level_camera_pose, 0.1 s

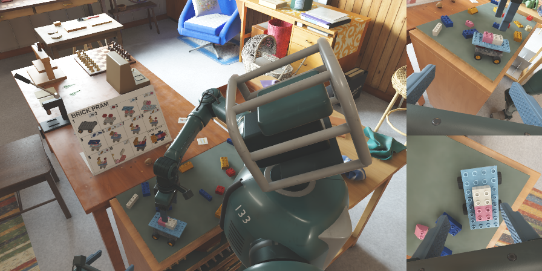R -127 915 695, -1 100 0, -31 0 -95, 75. L -281 907 493, 36 45 82, 91 0 -41, 110. Base. Camera 1055, -1 64 77, 100 1 0
R468729424499600500469500405075 L430727373536545582591500459110 B500500500

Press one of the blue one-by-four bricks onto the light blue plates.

R476729434500600500495500400075
